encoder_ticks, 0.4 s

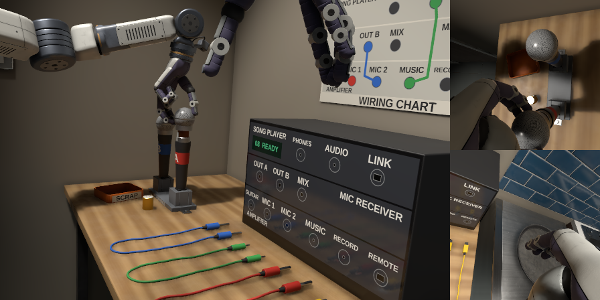R joints 90 14 -69 82 -127 93 -120, 644 -1 350, 0 0 -100, 100 0 0, 96, tips 15 -12 123, 21 106 124, 4 106 125, -13 107 122, -28 104 102. L joints 70 65 -50 61 69 -115 145, 522 599 243, 39 -24 -89, 82 -34 46, 46, tips 16 -16 124, 24 -77 125, 6 -77 125, -10 -43 56, -22 -42 51. Torso joints 749. Camera 583 -385 334, 5 98 -17, 100 -4 6
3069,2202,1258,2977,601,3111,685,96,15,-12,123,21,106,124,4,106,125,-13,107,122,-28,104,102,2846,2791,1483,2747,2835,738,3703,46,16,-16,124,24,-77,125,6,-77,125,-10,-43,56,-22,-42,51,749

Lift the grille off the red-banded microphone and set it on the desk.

3069,2201,1258,2976,600,3111,685,96,15,-12,123,21,106,124,4,106,125,-13,107,122,-28,104,102,2900,2910,1327,2928,2961,787,3626,31,17,-39,119,23,-66,123,6,-67,122,-10,-43,55,-21,-41,51,750
